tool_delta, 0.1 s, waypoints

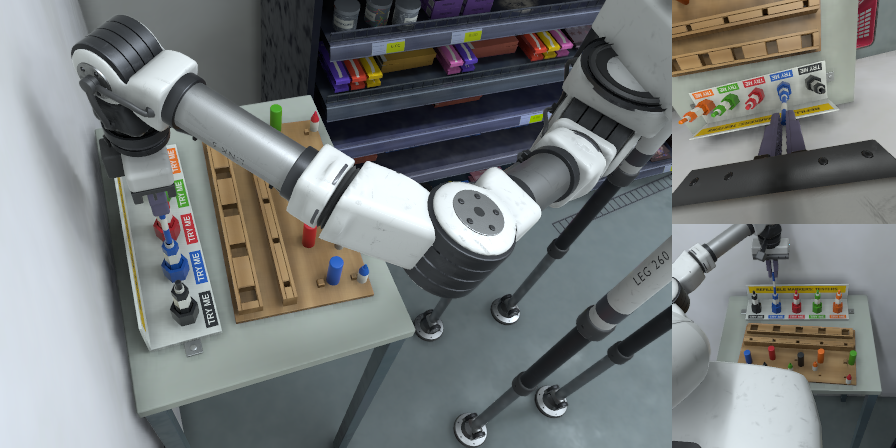R -166 583 418, 1 100 0, 33 -1 -94, 8. Base. Camera 776, 9 82 56, 99 -11 0

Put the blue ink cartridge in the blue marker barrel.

R500500571500500500498 B500500500
